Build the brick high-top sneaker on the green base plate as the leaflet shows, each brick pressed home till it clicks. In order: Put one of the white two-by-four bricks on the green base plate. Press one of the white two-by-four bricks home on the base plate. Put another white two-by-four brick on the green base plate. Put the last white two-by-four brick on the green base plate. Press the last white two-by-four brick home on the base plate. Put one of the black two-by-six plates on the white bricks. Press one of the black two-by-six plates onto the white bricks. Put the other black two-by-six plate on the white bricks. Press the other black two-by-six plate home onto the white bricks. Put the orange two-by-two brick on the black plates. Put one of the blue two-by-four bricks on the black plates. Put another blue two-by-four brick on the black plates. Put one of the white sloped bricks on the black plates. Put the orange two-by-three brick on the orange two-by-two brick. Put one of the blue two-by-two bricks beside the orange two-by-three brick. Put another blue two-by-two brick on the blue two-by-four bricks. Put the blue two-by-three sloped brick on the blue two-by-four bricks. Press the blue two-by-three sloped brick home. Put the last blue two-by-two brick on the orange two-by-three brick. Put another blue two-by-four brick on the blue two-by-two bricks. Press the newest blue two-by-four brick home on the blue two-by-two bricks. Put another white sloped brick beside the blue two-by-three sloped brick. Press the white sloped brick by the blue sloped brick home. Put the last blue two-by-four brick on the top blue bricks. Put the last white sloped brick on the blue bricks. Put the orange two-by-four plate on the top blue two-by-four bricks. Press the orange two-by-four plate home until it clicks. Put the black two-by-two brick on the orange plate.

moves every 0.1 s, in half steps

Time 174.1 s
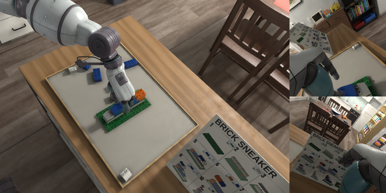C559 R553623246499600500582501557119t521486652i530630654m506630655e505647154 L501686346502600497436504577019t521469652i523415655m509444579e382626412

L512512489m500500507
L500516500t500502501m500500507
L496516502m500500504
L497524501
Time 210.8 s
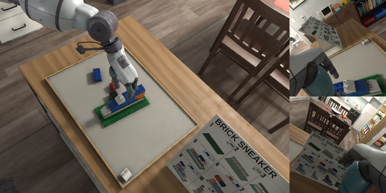C559 R554623246499600500582501557119t521486652i530630654m506630655e505648154 L500680363502600498423503564025t521474653i522411654m509446593e375613410

L426520595500434500500e374518535
L421532598500428500500e371544536
L422544599500428500500e380558530
L425552599500430500500e393548519
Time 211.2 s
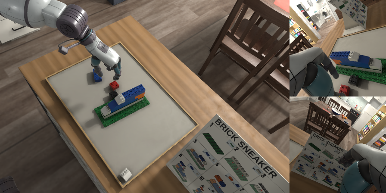C559 R553623246499600500582501557119t521486652i530630654m506630655e505648154 L483687384503600498402503517025t521474653i522411654m509446593e349621418

L432558589503436499500e409550513
L440554578503442499500e429544507
L456546557502458501500e453534504
L472530537502474501500e473514501
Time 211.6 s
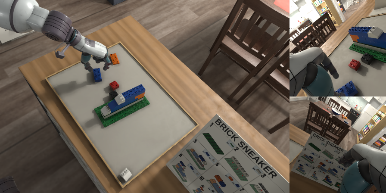C559 R553623246499600500582501557119t521486652i530630654m506630655e505648154 L472697398504600500402504481025t521474653i522411654m509446593e333630419

L488518518503488502500e490504500
L497506505502496501500e500502500
L501500498
hold
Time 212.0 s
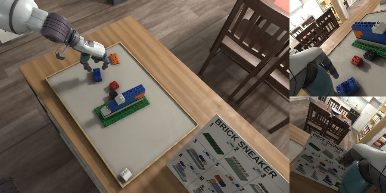C559 R554623246499600500582501557119t521486652i530630654m506630655e505648154 L471699400504600500403504477025t521474653i522411654m509446593e332631419

L501502498
L501518488
L499532480502498501500t500499500i500501500
L501534484t500496500i500504500
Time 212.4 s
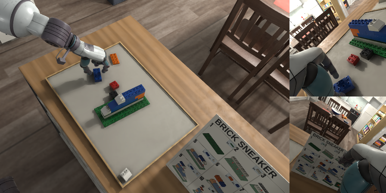C559 R554623246499600500582501557119t521486652i530630654m506630655e505648154 L471703397503600501403503476024t521473653i522411654m509446593e333632420

L502526494500500500500
L500516500t500495500i500504500
Lt500496500i500504500
Lt500496500i500504500
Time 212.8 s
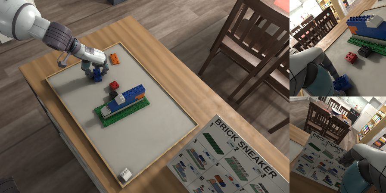C559 R554623246499600500582501557119t521486652i530630654m506630655e505648154 L471706397503600501403503477016t521468653i523416655m509446593e333633420

Lt500496500i501504500
L500500500t500499500i500501500
Lt500492498i501508498m500500499
L500498500t501482495i502517495m500501496
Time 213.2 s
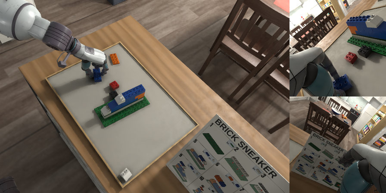C559 R554623246499600500582501557119t521486652i530630654m506630655e505648154 L471706397503600501403503477013t521466653i523418654m509446592e333633420

L500486500t502475492i504524492
L501474498m500500496
L510470492500508500500t503476493i504525492m500500496e507480497
L526470484500520500500m500500496
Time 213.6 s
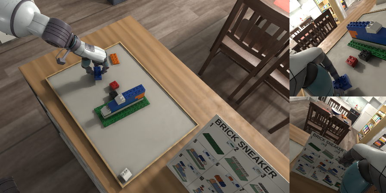C559 R553623246499600500582501557119t521486652i530630654m506630655e505648154 L472701396503600501402503481011t521464653i523419654m509446587e334631420

L550460469500538500500m500500496
L570448454500554500500i504524492m500500496
L583444446500564500500
L588444442500570500500m500500496
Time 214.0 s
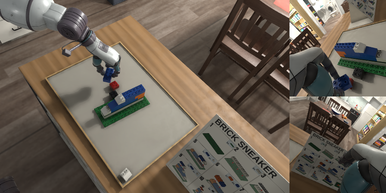C559 R554623246499600500582501557119t521486652i530630654m506630655e505648154 L487690386503600500402503521011t521465653i523419654m509446582e347628419

L593448438500574500500e623504487
L597452436497576501500e638512478
L596464437497574501500m500498498e644522470
L588482442497568501500e642532462
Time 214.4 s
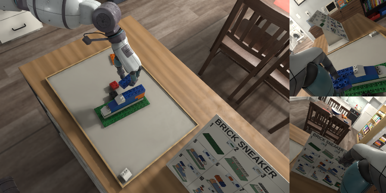C559 R554623246499600500582501557119t521486652i530630654m506630655e505647154 L507681373502600498428503569012t521465653i523419654m509445579e375630415

L569494455498552499500e612524463
L546502468500536500500
L522508486500518500500
L506520495
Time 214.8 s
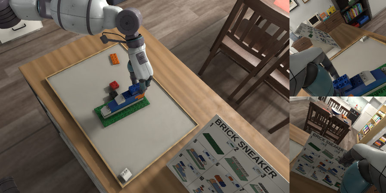C559 R554623246499600500582501557119t521486652i530630654m506630655e505647154 L516682367501600497445504583012t521465653i523419654m509444578e393634408

L499518502
hold
hold
L500502500
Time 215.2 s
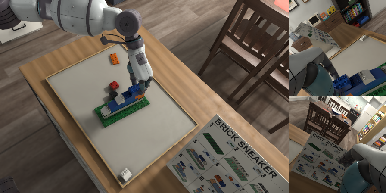C559 R553623246499600500582501557119t521486652i530630654m506630655e505647154 L516683367502600497445504583012t521465653i523419654m509444578e393635409

L499496502t504475492i504525492
L501496503500496500500
L501496506501494498500
L499502504
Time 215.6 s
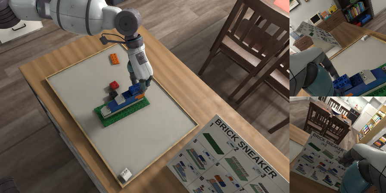C559 R554623246499600500582501557119t521486652i530630654m506630655e505647154 L516682368502600497443504582012t521465653i523419654m509444578e393635409

L499506502
L501508498500498500500
L503504499500496500500
L502504501500502500500
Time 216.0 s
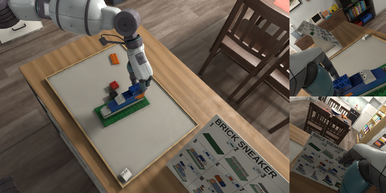C559 R553623246499600500582501557119t521486652i530630654m506630655e505647154 L516683368502600497442504581012t521465653i523419654m509444578e392635409

L499506502500508500500
L499512502500504500500
L500518500500498500500e499500502
L499522502501496503500
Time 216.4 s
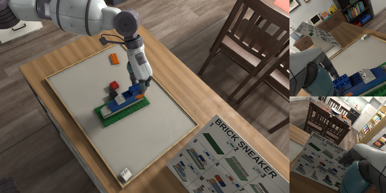C559 R553623246499600500582501557119t521486652i530630654m506630655e505648154 L516683368503600497443504582012t521464653i523419654m509444578e392635409

L499526502501498503500
L500528500
L501528498
hold
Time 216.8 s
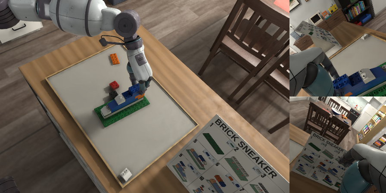C559 R553623246499600500582501557119t521486652i530630654m506630655e505648154 L516684368503600497443504582012t521464653i523419654m509444578e392635409

L500524500
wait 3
L500518500t502487497i502513497
L500512500t500501500i500501500
L501510498i500499500
L500506500
